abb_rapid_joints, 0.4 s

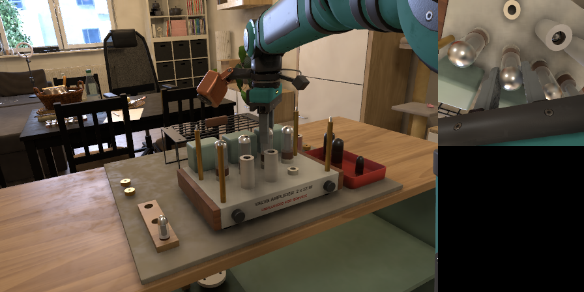R joints 40 5 95 0 80 -58, 558 -415 155, 0 0 -100, -32 95 0, 29. Camera 146 176 399, 65 -67 -35, -73 -68 -6
MoveAbsJ [39.9,5.0,94.7,0.0,80.2,-58.4], vmax, fine, tool0;
g_MoveTo 28.8;

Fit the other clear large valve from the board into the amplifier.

MoveAbsJ [39.9,5.1,95.9,-0.1,78.9,-58.4], vmax, fine, tool0;
g_MoveTo 20.9;
